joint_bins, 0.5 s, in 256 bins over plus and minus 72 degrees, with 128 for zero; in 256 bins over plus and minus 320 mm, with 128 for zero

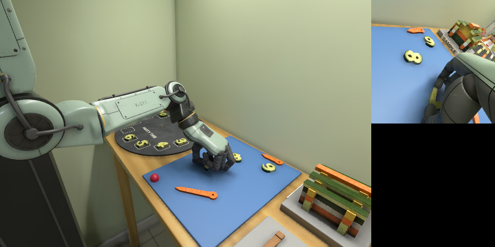R joints -68 -6 95 -38 -81 80, 337 311 866, 2 0 -100, 99 -16 3, 21, tips 22 28 128, 23 84 130, 8 52 83, -13 48 74. Torso joints 827. Base. Camera 415 -185 1270, -28 85 -44, 95 32 0

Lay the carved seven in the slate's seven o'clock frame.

128 127 133 128 124 125 39 128 128 128 128 127 128 128 128 127 128 128 127 128 128 128 128
